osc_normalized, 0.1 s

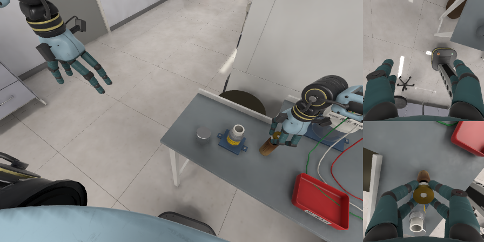R 490 -224 122, 0 0 -100, -99 -14 0, 18, tips 19 -17 130, 19 17 130, -19 17 130, -19 -16 130. L 378 389 316, 0 0 -100, 0 -100 0, 112, tips 19 66 131, 19 -66 131, -19 -66 131, -19 66 131. Base. Camera 123 22 616, 55 17 -82, 29 -96 0

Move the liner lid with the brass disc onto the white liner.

[0.000, 0.000, 0.000, 0.000, 0.000, 0.000, 0.95, -0.003, 0.013, -0.008, 0.000, -0.020, -0.015, 0.000, -0.017, -0.011, 0.000, 0.018, -0.011, 0.000, 0.000, 0.000, 0.000, 0.000, 0.000, -1.00, 0.000, 0.000, 0.000, 0.000, 0.000, 0.000, 0.000, 0.000, 0.000, 0.000, 0.000, 0.000, 0.000, 0.000, 0.000]
